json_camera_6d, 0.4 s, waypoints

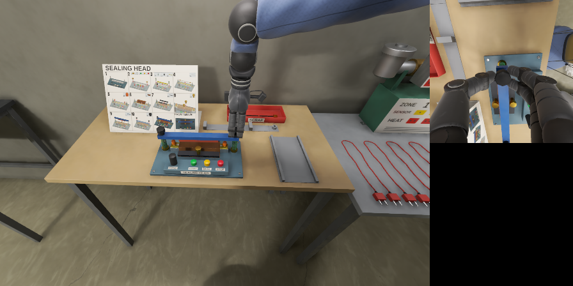R 81 -52 706, 0 73 69, -16 68 -72, 23, tips 0 -23 176, 15 21 178, -15 23 178. Base. Head -4 43. Camera 574, 0 -72 -69
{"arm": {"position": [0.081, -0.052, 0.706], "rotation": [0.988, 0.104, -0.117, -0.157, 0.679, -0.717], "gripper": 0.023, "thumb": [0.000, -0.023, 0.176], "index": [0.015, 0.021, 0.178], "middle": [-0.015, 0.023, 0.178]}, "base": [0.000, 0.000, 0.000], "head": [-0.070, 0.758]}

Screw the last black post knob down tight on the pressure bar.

{"arm": {"position": [0.081, -0.052, 0.706], "rotation": [0.565, 0.568, -0.599, -0.825, 0.391, -0.408], "gripper": 0.008, "thumb": [0.000, -0.010, 0.171], "index": [0.015, 0.009, 0.174], "middle": [-0.015, 0.011, 0.174]}, "base": [0.000, 0.000, 0.000], "head": [-0.070, 0.758]}
